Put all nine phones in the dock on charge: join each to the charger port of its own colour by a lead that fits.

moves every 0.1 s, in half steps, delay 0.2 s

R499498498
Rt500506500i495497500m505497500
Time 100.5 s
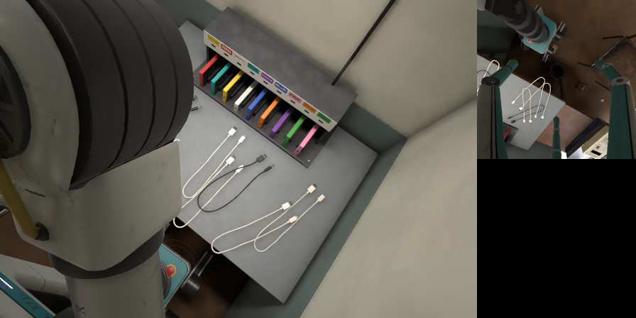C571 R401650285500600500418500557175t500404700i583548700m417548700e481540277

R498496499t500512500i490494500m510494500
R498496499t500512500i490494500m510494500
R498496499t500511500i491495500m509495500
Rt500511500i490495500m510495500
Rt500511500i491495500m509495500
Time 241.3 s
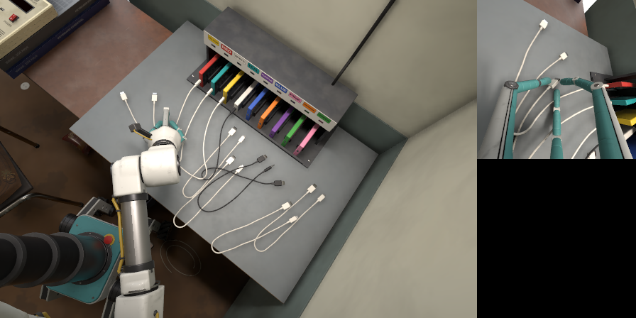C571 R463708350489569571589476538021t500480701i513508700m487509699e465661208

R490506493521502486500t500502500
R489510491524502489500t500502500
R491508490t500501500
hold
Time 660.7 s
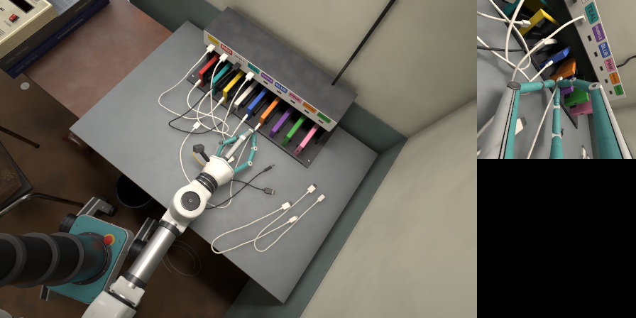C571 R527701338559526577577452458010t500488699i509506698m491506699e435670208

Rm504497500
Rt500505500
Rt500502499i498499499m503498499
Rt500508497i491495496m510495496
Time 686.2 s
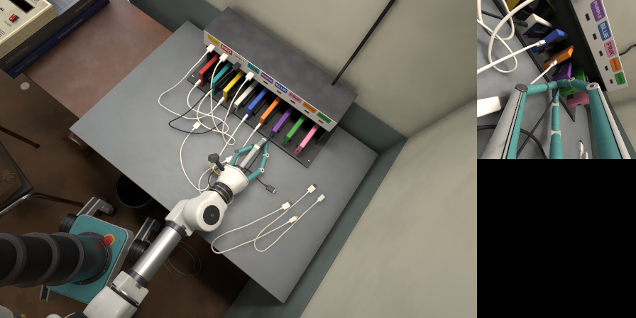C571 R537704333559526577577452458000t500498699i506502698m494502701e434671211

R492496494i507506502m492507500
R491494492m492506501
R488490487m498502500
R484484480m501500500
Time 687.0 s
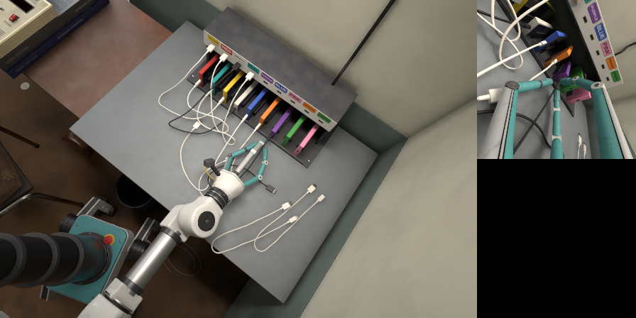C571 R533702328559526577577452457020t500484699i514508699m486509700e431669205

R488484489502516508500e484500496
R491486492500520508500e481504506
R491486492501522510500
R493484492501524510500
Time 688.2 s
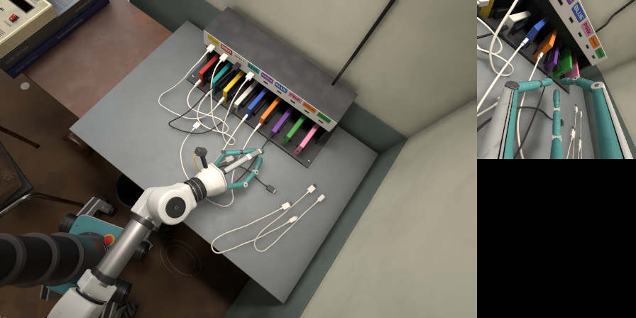C571 R530695320578536552562465430020t500484699i514508699m486509700e417671213

R491486484501544518500
R491490484502544520500e459508595
R491494484502546520500e473506591
R494496485502546520500e498506580
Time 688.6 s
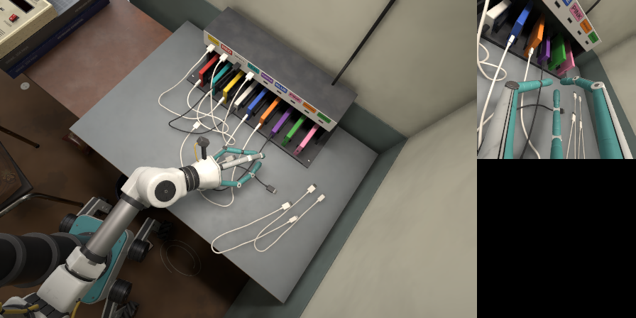C571 R530694316584543534548471417020t500484699i514508699m486509700e409673226

R494498485502546520500e508504577
R495500485501544518500e518504570
R495502485503542518500e525504564
R495502485503540516500e521502565
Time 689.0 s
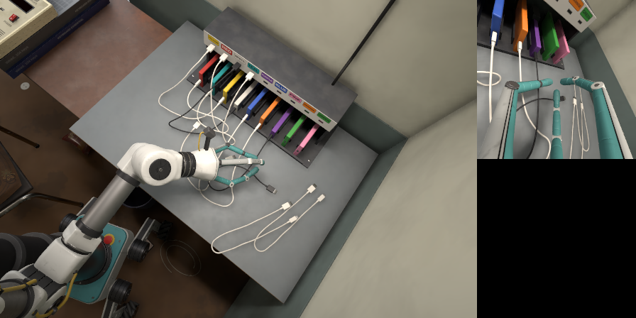C571 R529694313584551516532476408020t500484699i514508699m486509700e409674236

R495504485503538516500e514498569
R495502485501536516500e509494572
R496502487500534515500
R497504488502532514500
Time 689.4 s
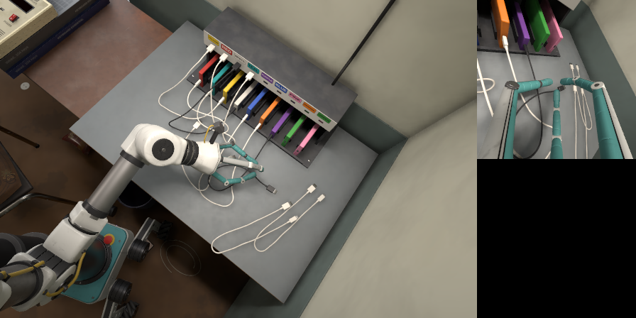C571 R528696309580560496510480402020t500484699i514508699m486509700e412674248

R497504488501530512500
R497504488501528512500
R499504488501524510500
R497502490501522510500
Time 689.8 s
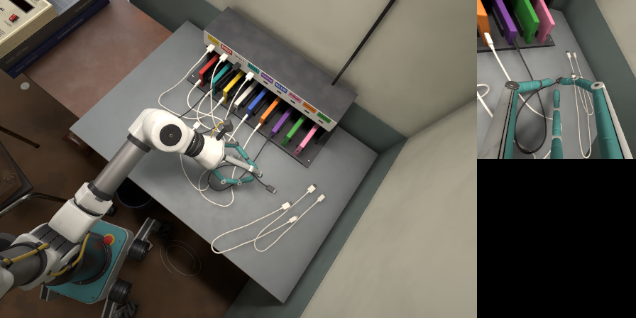C571 R528697306574566483494481402020t500484699i514508699m486509700e413672258

hold
R497500497
hold
hold
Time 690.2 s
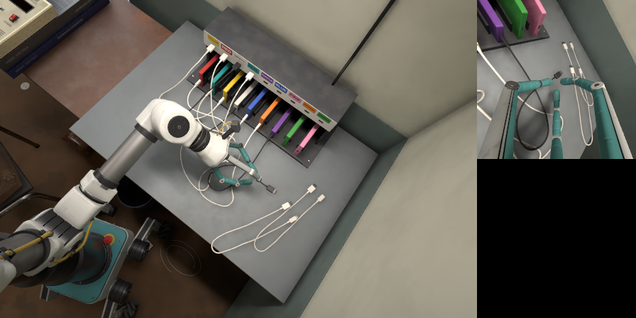C571 R527698305568569476485481403020t500484699i514508699m486509700e414671263

hold
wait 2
R507498496500502500500i499499500m502499500
R518500491t500505499i493496498m507496498
R531504487500504500500t500501500i498499500m502499500
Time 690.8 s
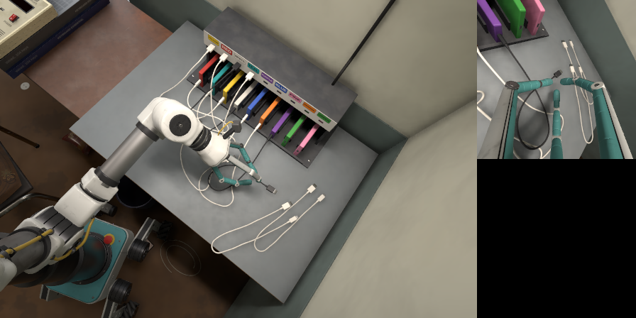C571 R528698304567570475484481403019t500484699i514508699m486508700e414671264

R539508482500504500500t500502499i498499499m503498499
R544512481500504500500t500505499i494496498m507496498
R544514481500504500500t500500501i499500500m500499500e541504496
R541524482500504500500t500503500i496498499m504498499
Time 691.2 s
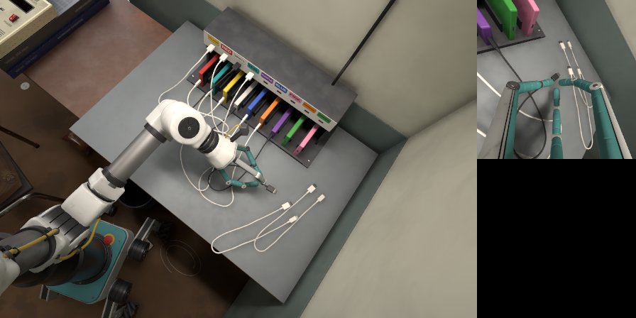C571 R533700302567570474482481403008t500488698i509505698m492505698e418671264

R533530484499506498500t500497501i505503502m495503502
R521530487
R510526493
R503520497
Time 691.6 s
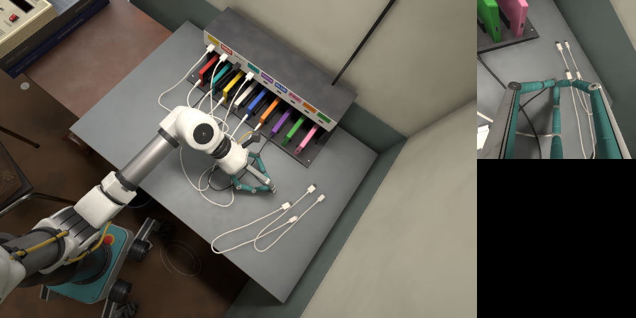C571 R539704299566569472479481404011t500487699i510506699m490506699e423672264

R501516498
R499510498m499500500
hold
hold
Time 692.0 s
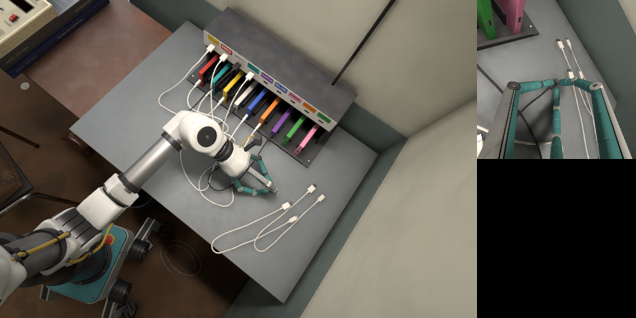C571 R540707299567569472479481404013t500488699i511507699m489507699e423672263

R498504499497500503500t500496501i503501500m498501500
R500502500495500506500t500495501
R503502503493500506500t500494501i502501500m498501500
R504504507492500507500t500494502
R502506508487502506500
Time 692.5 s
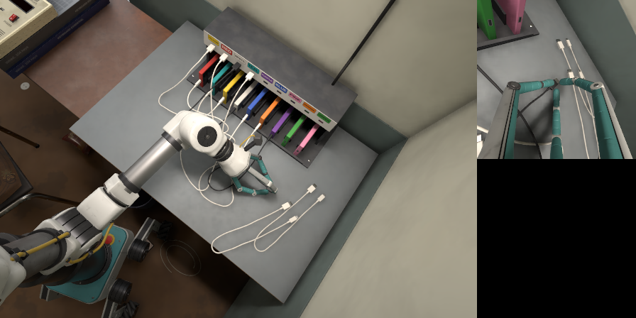C571 R540707299566569471479480404016t500487699i513507699m487507700e424672263

R500502508482502503500
R498502507477502500500
R498500507476500497500t500501499
R497504509477500492500t500501499
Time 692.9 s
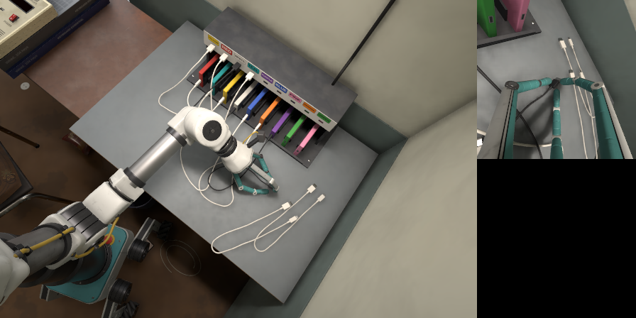C571 R541708300564569466479474406020t500481700i514508699m487508699e426671267

R497508509478500488500t500501499
R496506507t500501500
R495504506491500492500
R496502501497500497500t500499501
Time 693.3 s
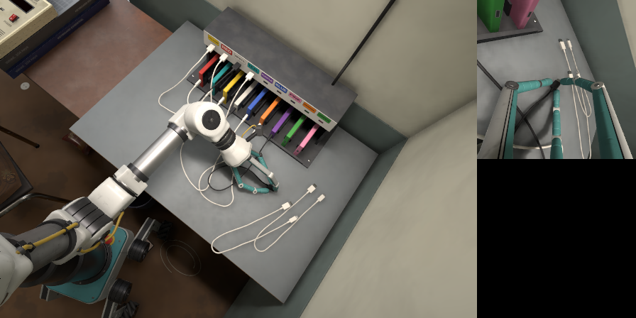C571 R541708301566561457477461411019t500484699i514508699m486508699e430670269

Rt500501501i498499500m502498500
Rt500503501i496498500m504497500
R498500499t500504500i496498500
Rt500505500i496498500m504497500
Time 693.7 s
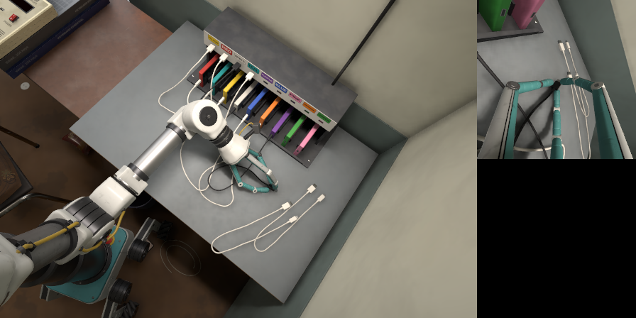C571 R541708301568558455476460412016t500486699i513507699m488508699e430670269

Rt500502499i498499499m502498499
Rt500505498i492496497m507495497
Rt500508497i488494495m511492495
R498496499t500507498i490494496m510493496
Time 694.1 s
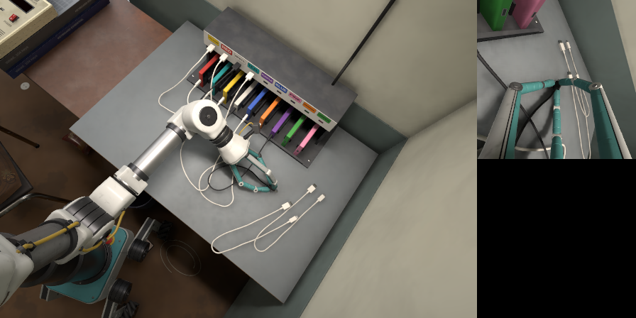C571 R541709301568558455476460412012t500489699i511506700m489507700e430670269

Rt500505498i495500498m509493496
R498494499t500503499i498504501
Ri498505501m507492497
Ri498505500
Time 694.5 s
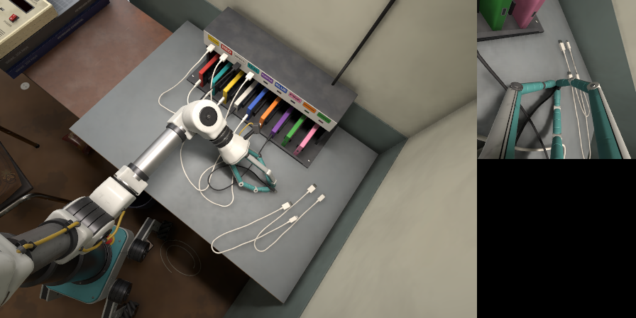C571 R541709301568559455476460412005t500492698i507501697m490507699e430670269

Ri497505500m507491497
hold
R498494501
R498492499i497499499m507495497
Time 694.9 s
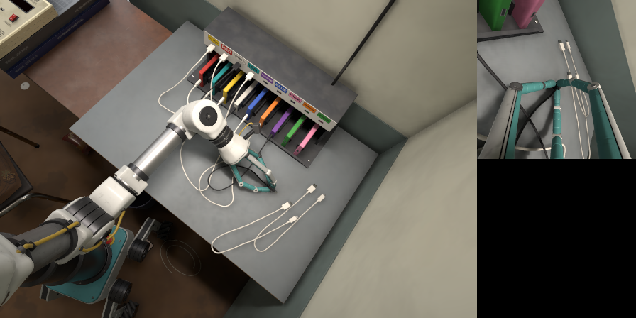C571 R541708301567559455476460412006t500491699i507502698m490507700e430670269

R498488499
R498482499
R498478499
R498474501
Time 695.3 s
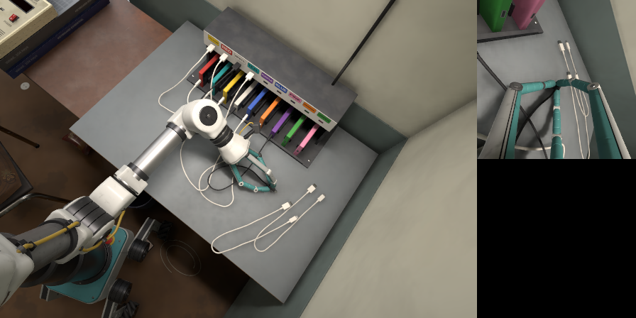C571 R541707301567559455476460412006t500491699i507502698m490507700e430670269

R498472499i496501499
R498476499
R498482499
R498488499
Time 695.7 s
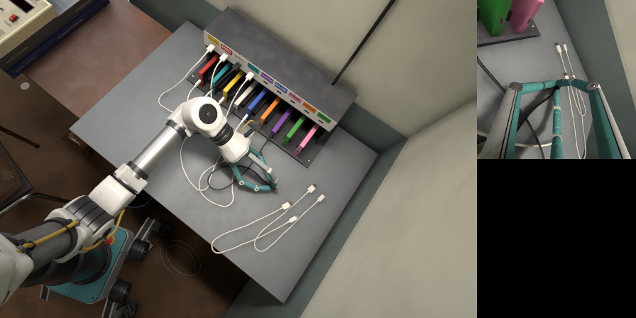C571 R541704301568559455477460412006t500491699i507502698m490507700e429670270

hold
hold
hold
hold
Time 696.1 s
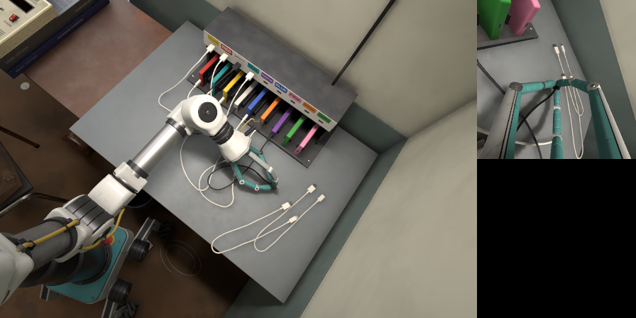C571 R541702301568559455476460412006t500491699i507502698m490507700e429670270

Rt500503499i496502499m506493497
hold
hold
R498500501495494506500
R501502504489488512500
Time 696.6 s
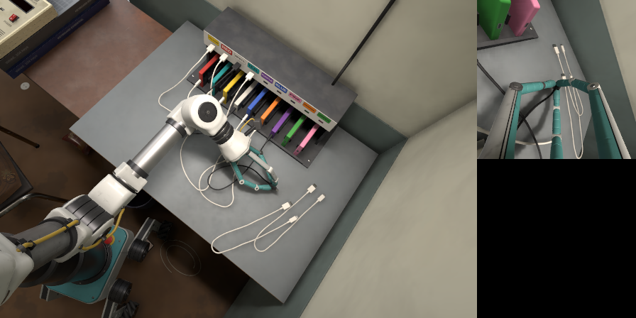C571 R541702301568559455476460412006t500491699i506502698m489506700e429670270

R502504506482480518500
R502506508479476521500
R502508508478472523500e519500494
R503508510478472525500e522500496
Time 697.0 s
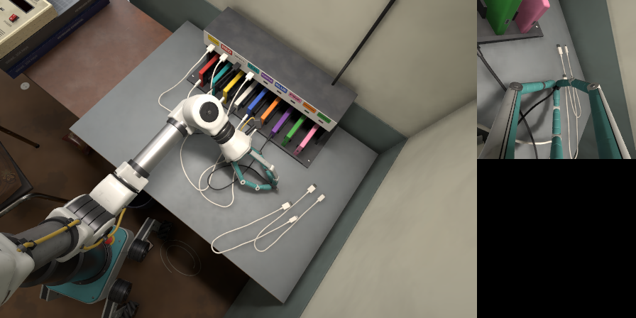C571 R541704302566561456488451413006t500491699i506502698m489506700e430670270

R502510508480472523500
R502510508481476522500
R500510506483478520500i497500499m508495497
R499508504486482517500
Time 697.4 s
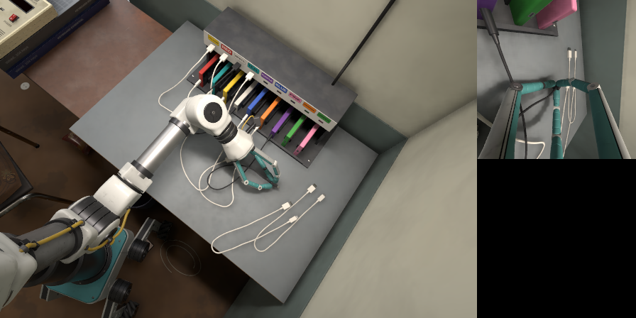C571 R542706304565564459507441419006t500491699i506502698m489506700e433670269

R499506502
R498504501495494506500
R498502501
Rt500504499i496500499
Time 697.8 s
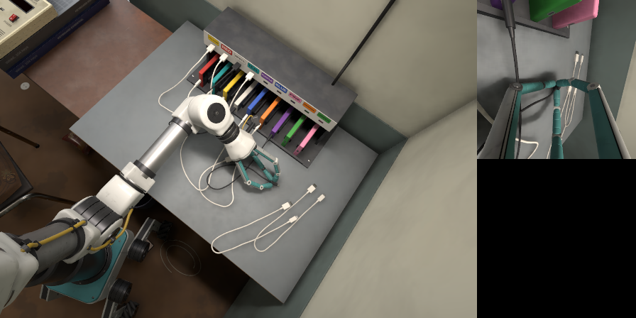C571 R542708305563567460518438424006t500491699i507502698m490507699e434670269

R498500499t500502500i498501500m506496498
Rt500498500i502503501m502498499
Rt500496501i504505502m499499500
Rt500496501i505505502
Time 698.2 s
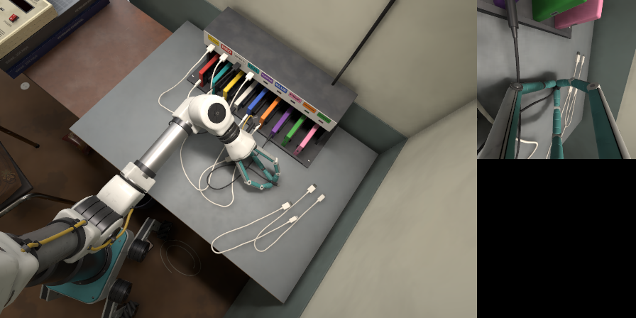C571 R542708305563567460518437424006t500491699i507502698m490507700e434670269

Rt500496501i504505501
Ri502502500
Rt500496501i500500499
R498496499t500495501i499499500
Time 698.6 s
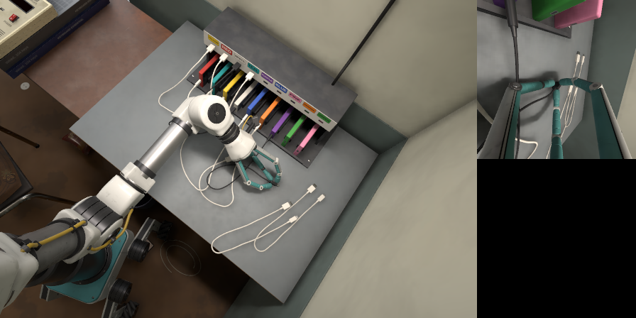C571 R542708305563567460518437424013t500489699i512508700m488507700e434670269

hold
Rt500495501
Rt500495501
hold
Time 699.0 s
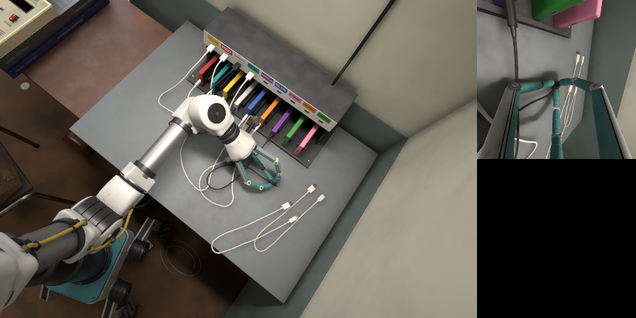C571 R542708305563567460518437424013t500487699i512507700m488506700e434670269

hold
R498498499
hold
hold
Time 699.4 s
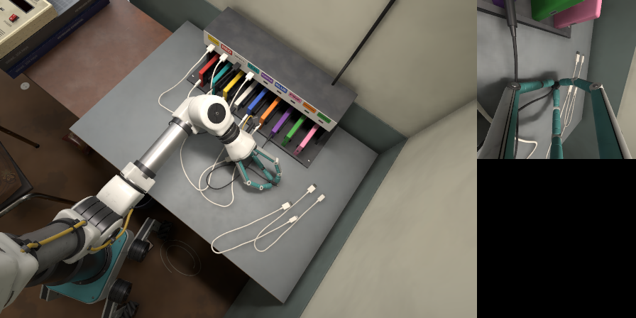C571 R542708305563567460518437424014t500487699i512507700m488506700e434670269

hold
R498496499511508495500
R499494496520516490500
R499494496530522487500
R498494494533526486500t500497501
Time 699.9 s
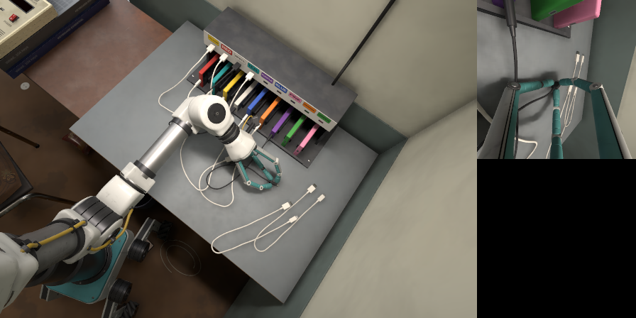C571 R542708305563567460516439422014t500486699i512507700m488506700e434670269

R498494494535526485500t500498501
R496494495535526485500t500499501
R498496494531524487500t500502500
R499496496528522488500t500503499
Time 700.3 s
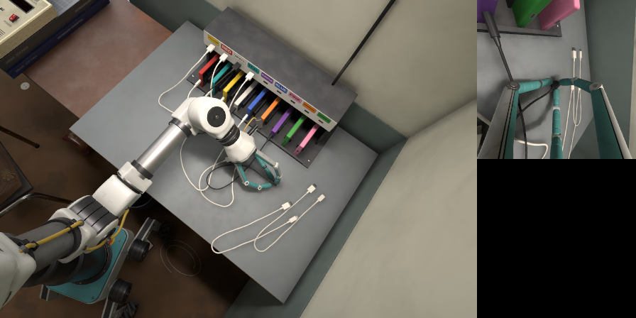C571 R542707304563569464500453412016t500483700i512507700m488506700e430670269

R497498497522516491500t500503499
R498498499517512493500
R498496499
hold
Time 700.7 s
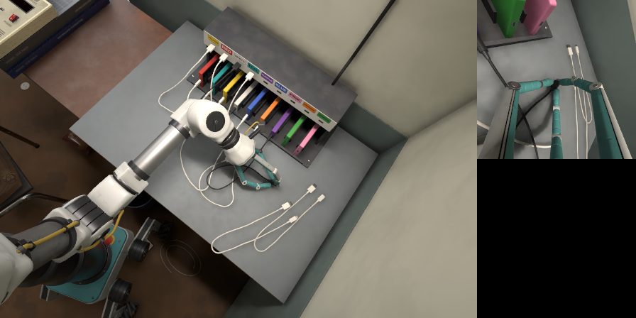C571 R542707304563570467489466407015t500485700i512507700m488506700e429670270

hold
hold
hold
hold
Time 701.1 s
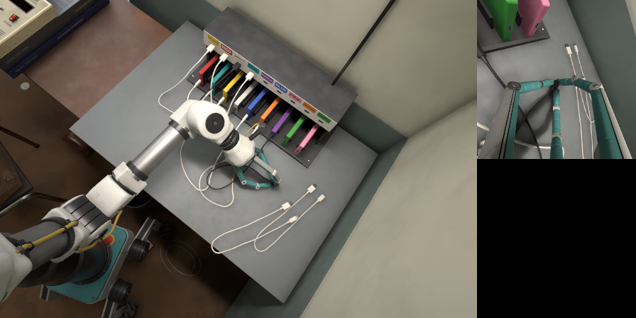C571 R542707304564570468485470406014t500486700i512507700m488506700e428670270

hold
R497498497509494495500t500498500i502501500m498502500
R497498497519490492500
R498498494526490490500
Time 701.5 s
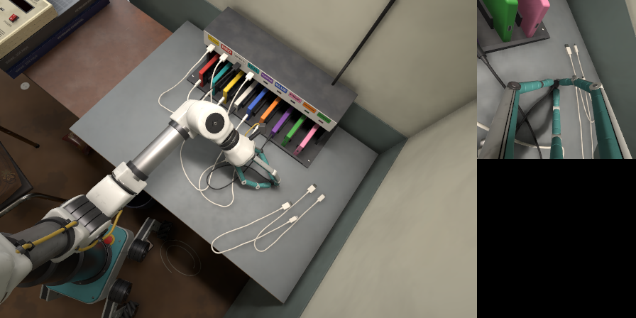C571 R542707304564570469486471405015t500486700i512507700m488507700e427670269

R498496494530494489500
R500496494530496489500e479510456
R500496492531498491500
R500496492527498492500
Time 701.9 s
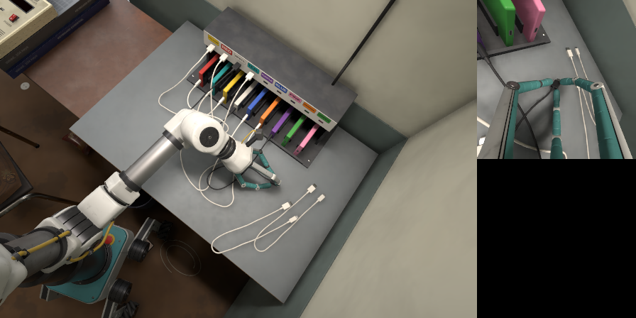C571 R543707304569570481489484402019t500484700i513508700m486508700e423672264

R498496492524498495500
hold
hold
R498498499504500499500
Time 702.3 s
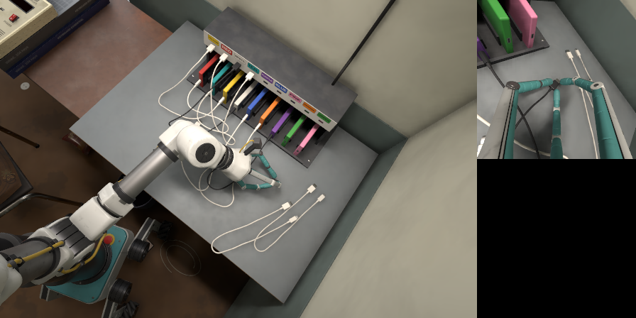C571 R543707304572569492489499401019t500484700i513508700m486508700e420673258

Rm499499500
hold
hold
hold
R499496502492508502500t500503499i497498499m502498499
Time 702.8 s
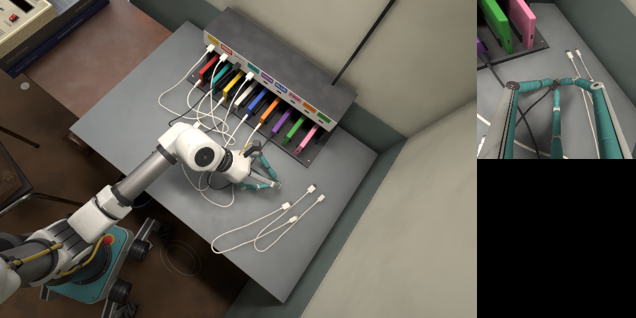C571 R543707304572569493489501401018t500484700i513508700m487508699e419673257

R499496504483514505500t500507498i492495497m507495498
R502494506475520507500t500509497i489494496m510494496
R502494506473522508500t500507498i491495497m509495497
R501496504477522507500t500496502i506503503m495503503
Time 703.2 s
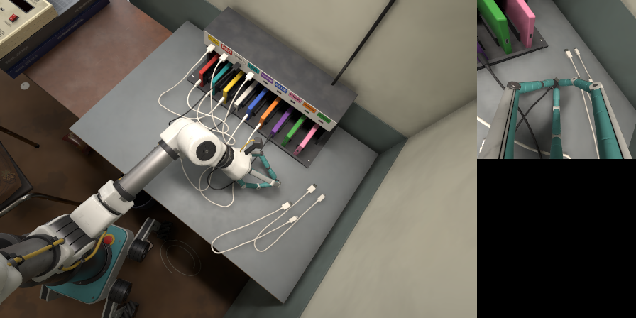C571 R543707304570570487485496401007t500489698i508504698m491505698e420673260

R499498504481518506500i507504503m494504503
R499502502
R498504501
R498506499t500498500
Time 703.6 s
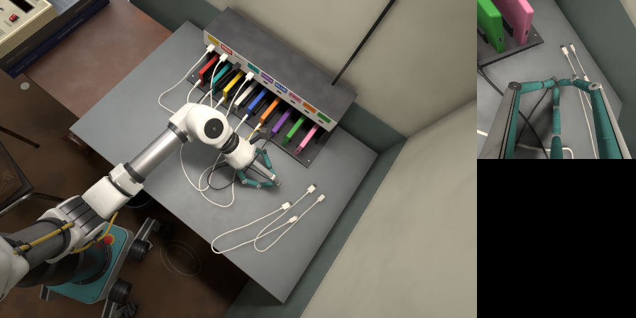C571 R543707304565570469474482405012t500488699i511506699m489506699e426670271

Rt500497501
hold
Rt500496501
hold
Rt500495502
R498504499498500501500t500492502i502502500m498501500
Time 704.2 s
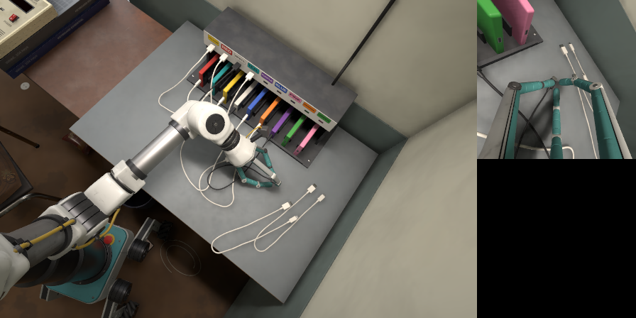C571 R543707304565569468473482405012t500489699i511506700m488507700e427670271

R499504498497500503500t500491502
R502504499495500504500t500491502i502501500m498501500
R504504505492500502500t500491502
R502506508488500501500t500491502
R503508510483500499500
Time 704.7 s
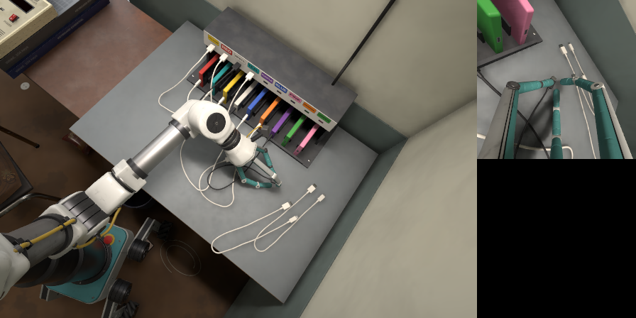C571 R543707304564569466473479406018t500485699i514508700m486508700e428669272

R501510510477500499500t500497502i498499500m502499500
R500510508472502496500t500506498i495497498m505497498
R498504509471502492500t500512496i490494496m509494496
R498502507475502493500t500510496i490494496m510494496
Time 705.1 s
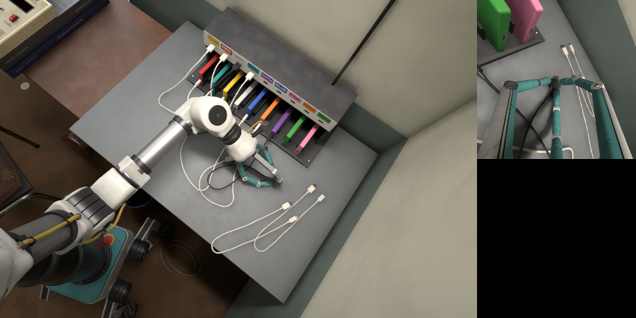C571 R544708305564565460473471408019t500481700i513507700m487507699e430668274

R497502505481500493500t500504499i496498499m504498499
R496500501t500502500
hold
Rt500503500
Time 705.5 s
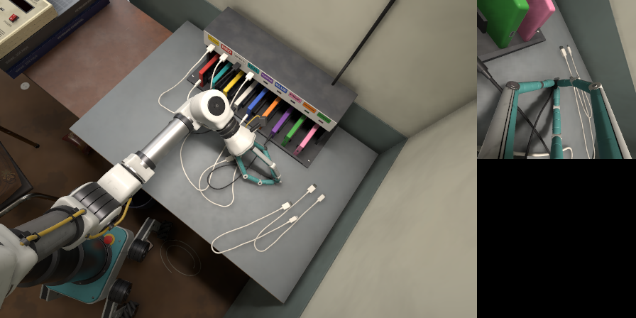C571 R544708306566557451471459414008t500488698i508504698m492505698e434667276

R498498501499500498500
Rm504497499
Rt500503499
Rm503498499
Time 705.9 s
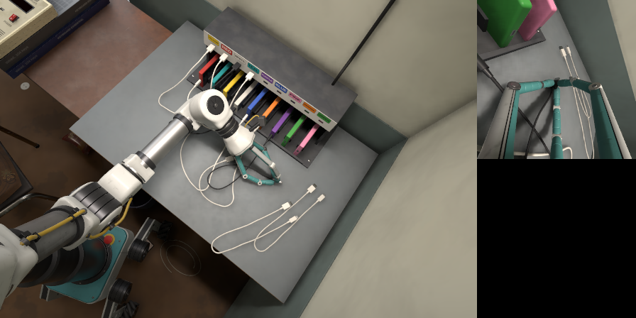C571 R544708306567556450470459414008t500488699i508504698m492505698e434667276

Rt500502500i498499500m502498500
R498496499500498500500m501499500
R497496497504492499500t500501500i499500500
R496496493510486497500m501499500
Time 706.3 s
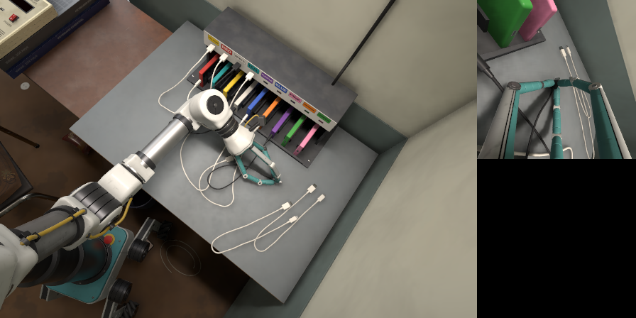C571 R544708306567556450470459414008t500488699i508505698m492506699e434667276

R495496491513482496500m500499500
R493498492513480496500t500502499i498499499m502498499
R495498491513480496500t500506498i493496498m507495497
R496498493513480496500t500507498i493495498m508495497e482518447
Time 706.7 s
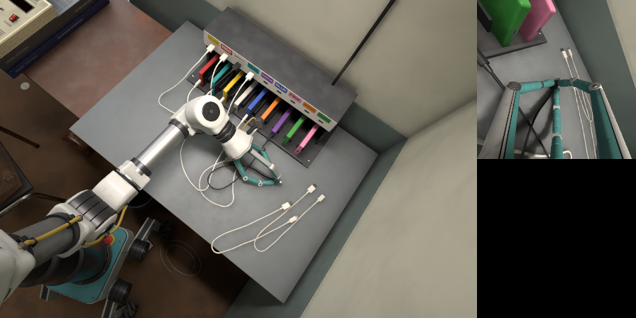C571 R544708306571557460477464409008t500488699i508505698m492506699e430670270

hold
Rt500507498i491495497m508494497
R498494499t500505498i492496497m506495497
R498490501t500506498i491495497m507494497
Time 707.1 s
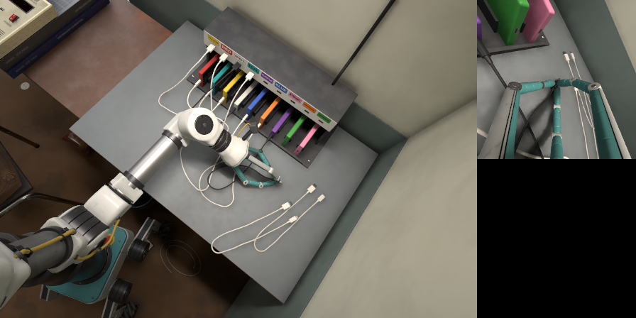C571 R544708305575558469485470406005t500490698i508504698m493505698e427672264

R498484499t500508497i490495496m509493496
R498478499t500506498i493497497m506495497
R498472499
R498472499i495497498
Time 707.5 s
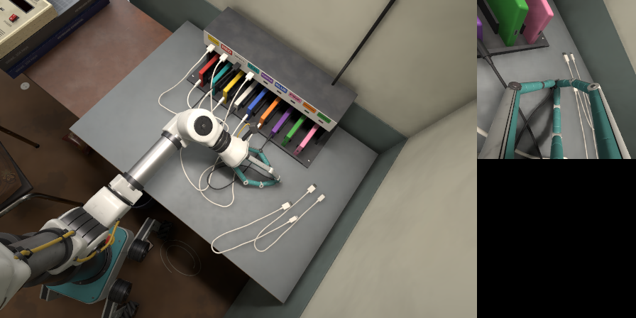C571 R544707305576558469485470406004t500490698i506504698m493505698e427672263

R498476499m507494497
R498482499
R498488499
hold
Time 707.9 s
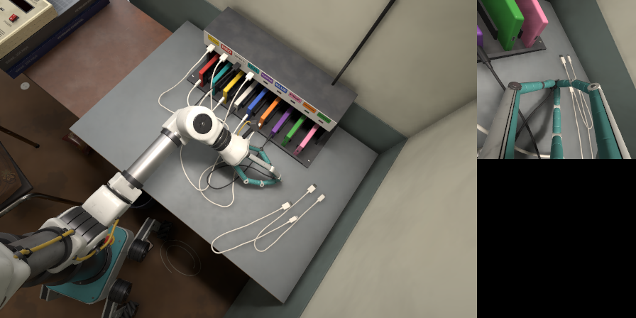C571 R544703305576558469485470406005t500490698i506504698m493505698e426672264

hold
hold
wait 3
R494488500506496500500
R487478500513492500500
